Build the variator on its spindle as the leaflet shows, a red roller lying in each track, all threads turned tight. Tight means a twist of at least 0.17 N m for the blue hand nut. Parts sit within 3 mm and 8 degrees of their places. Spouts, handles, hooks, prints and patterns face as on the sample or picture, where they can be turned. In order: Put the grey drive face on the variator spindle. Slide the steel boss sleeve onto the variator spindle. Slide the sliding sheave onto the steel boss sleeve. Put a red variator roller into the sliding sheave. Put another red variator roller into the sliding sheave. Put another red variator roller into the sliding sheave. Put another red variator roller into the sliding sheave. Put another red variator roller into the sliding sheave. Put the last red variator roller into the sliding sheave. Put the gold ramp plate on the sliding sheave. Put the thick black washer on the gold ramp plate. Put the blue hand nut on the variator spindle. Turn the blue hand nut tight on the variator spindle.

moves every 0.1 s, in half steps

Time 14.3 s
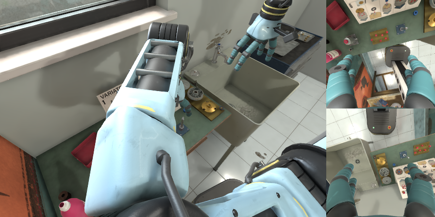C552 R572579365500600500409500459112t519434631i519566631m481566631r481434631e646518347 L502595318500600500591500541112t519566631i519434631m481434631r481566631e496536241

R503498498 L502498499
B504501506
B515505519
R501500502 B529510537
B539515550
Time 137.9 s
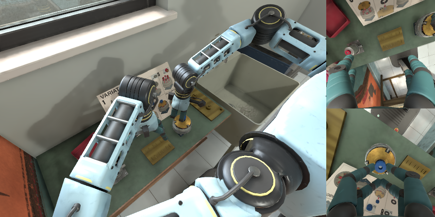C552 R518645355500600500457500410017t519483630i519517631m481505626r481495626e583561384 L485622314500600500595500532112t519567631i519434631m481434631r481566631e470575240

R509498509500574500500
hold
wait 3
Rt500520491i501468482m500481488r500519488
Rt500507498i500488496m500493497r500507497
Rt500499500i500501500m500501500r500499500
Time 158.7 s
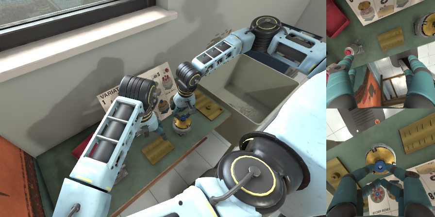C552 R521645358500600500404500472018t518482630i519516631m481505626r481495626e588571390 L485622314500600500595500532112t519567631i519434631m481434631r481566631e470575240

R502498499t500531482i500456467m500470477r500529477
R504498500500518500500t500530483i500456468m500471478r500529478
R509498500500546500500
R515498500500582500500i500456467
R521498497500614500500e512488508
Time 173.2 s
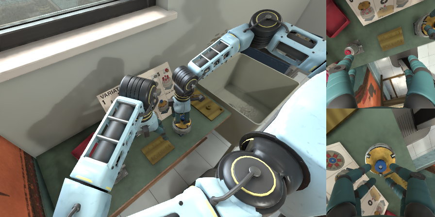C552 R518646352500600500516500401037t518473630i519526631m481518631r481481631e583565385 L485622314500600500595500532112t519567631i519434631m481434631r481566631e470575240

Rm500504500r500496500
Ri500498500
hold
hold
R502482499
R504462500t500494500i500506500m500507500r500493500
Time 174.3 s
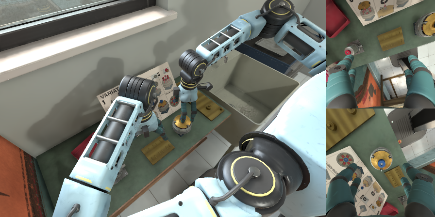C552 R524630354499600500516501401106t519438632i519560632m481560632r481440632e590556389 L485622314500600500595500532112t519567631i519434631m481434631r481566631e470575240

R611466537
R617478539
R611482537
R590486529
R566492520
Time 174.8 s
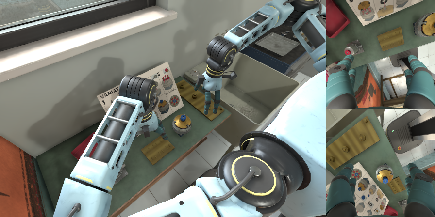C552 R545624362498600500516501401112t519434631i519566631m481566631r481434631e612551397 L485622314500600500595500532112t519567631i519434631m481434631r481566631e470575240

R538496511
hold
R507500501
R504500500
hold
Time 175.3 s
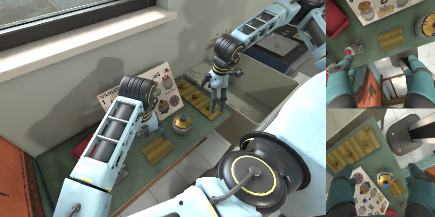C552 R550624363499600500516500401112t519434631i519566631m481566631r481434631e616551398 L485622314500600500595500532112t519567631i519434631m481434631r481566631e470575240

hold
hold
hold
hold
hold
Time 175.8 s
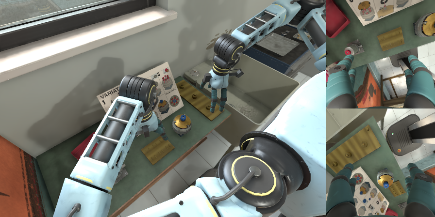C552 R550624364500600500516500401112t519434631i519566631m481566631r481434631e616551398 L485622314500600500595500532112t519567631i519434631m481434631r481566631e470575240

done
